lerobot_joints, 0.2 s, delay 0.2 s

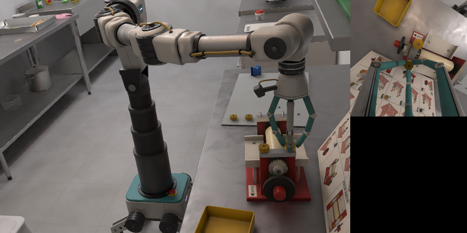R joints 95 54 -85 33 -96 96 72, 622 -599 174, -1 0 -100, 7 100 0, 22, tips 0 -16 199, 15 9 199, -16 9 199. Torso joints 387. Base. Camera 590 -1459 727, -26 85 -46, 97 22 -13
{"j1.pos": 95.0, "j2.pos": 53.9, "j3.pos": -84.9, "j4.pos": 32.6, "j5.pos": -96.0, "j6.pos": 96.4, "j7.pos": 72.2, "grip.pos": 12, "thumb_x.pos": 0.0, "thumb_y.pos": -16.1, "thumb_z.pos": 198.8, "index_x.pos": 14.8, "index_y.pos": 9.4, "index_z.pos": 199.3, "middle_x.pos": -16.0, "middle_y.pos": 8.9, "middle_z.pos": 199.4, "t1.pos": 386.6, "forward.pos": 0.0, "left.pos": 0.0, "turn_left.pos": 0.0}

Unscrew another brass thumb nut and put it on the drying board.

{"j1.pos": 95.1, "j2.pos": 53.5, "j3.pos": -84.9, "j4.pos": 31.8, "j5.pos": -95.9, "j6.pos": 96.3, "j7.pos": 11.8, "grip.pos": 4, "thumb_x.pos": 0.0, "thumb_y.pos": -6.5, "thumb_z.pos": 195.8, "index_x.pos": 0.6, "index_y.pos": 0.6, "index_z.pos": 193.9, "middle_x.pos": 0.8, "middle_y.pos": 0.3, "middle_z.pos": 194.0, "t1.pos": 386.6, "forward.pos": 0.0, "left.pos": 0.0, "turn_left.pos": 0.0}
